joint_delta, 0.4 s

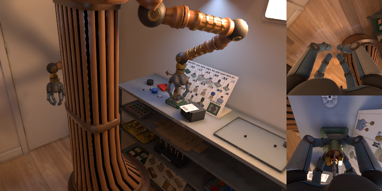R joints 34 85 -131 116 64 -56 134, 494 -124 865, 0 0 -100, 75 -66 0, 47, tips 0 -33 178, 34 0 177, 0 33 177, -32 0 178. L joints 44 44 127 102 -35 -76 20, -115 559 702, 0 0 -100, 99 17 0, 30, tips 0 25 179, 24 0 179, 0 -25 179, -25 0 179. Torso joints 483. Base. Camera -653 -1023 1589, 60 66 -45, 76 -65 5

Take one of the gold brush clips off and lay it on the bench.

R490515493504509512415484t500506497i490500496m500490496r509500496 L500500500500500500500501t500500501i500500500m500500500r500500500 B500500500
